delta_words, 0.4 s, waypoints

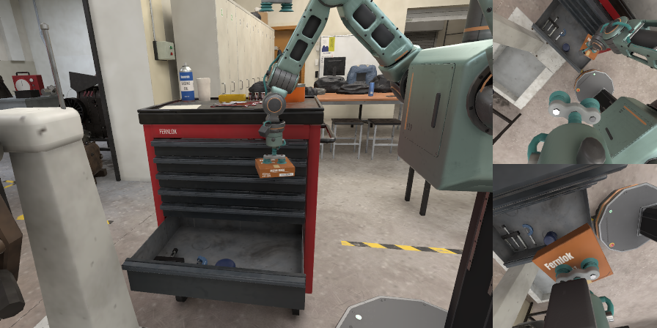R 82 291 881, 1 100 0, 98 -1 -17, 0. L 69 -118 691, -3 99 11, 94 -1 34, 40. Camera 728, -1 32 95, 100 3 0

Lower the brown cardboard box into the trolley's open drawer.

R right 12 down 155 near 1 cw 10 L near 1
